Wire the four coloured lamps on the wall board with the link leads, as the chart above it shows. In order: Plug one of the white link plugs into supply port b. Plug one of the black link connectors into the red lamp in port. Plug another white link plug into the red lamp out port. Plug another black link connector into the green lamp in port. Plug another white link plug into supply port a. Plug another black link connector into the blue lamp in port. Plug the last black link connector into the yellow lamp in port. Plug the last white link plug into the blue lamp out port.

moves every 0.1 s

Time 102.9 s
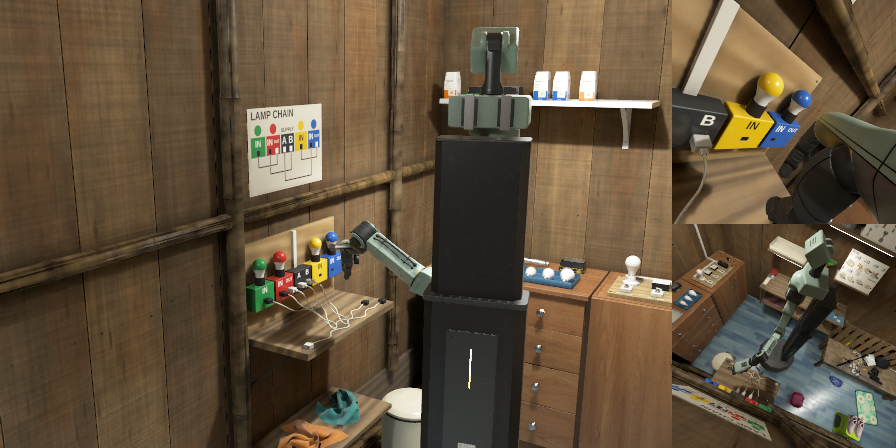C513 R507671817492595530483469593015t519533649i520580650m508552590r487548580e585658725

R516504512504488488500
R515504512504488488500
R515505512504487488500
R514507512504487487500
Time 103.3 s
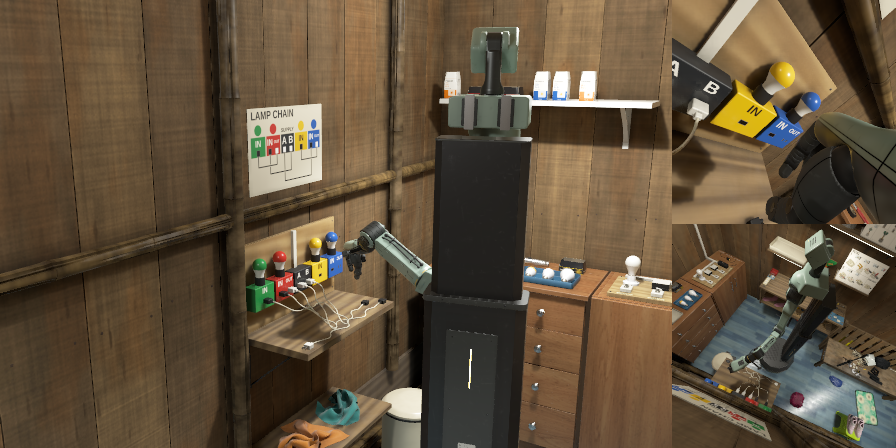C513 R513673822503594535463469587015t519533649i520580650m508552590r487548580e589659725

R513509511504488487500
R512510510504488488500
R510511510503488488500
R509513509503488487500
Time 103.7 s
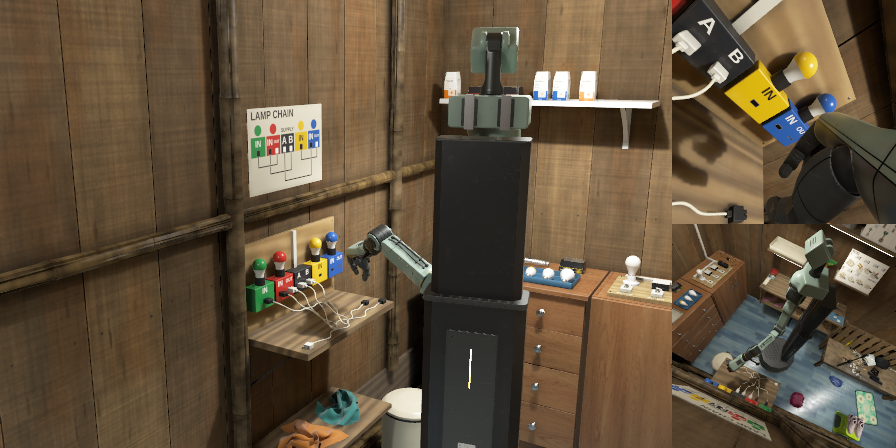C513 R520677828514589542438474575015t519533649i520580650m508552590r487548580e591659725

R507515509504487487500
R505517508504487488500
R504519508503488488500
R503521507503488488500
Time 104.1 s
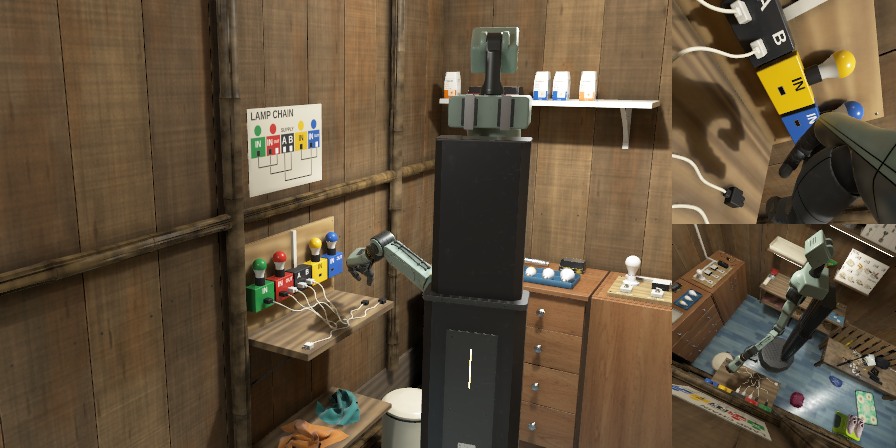C513 R522684832522583551421485560015t519533649i520580650m508552590r487548580e592659725

R502521507504488488500
R502519506504489489500
R501516505502490491500
R501512503501493493500
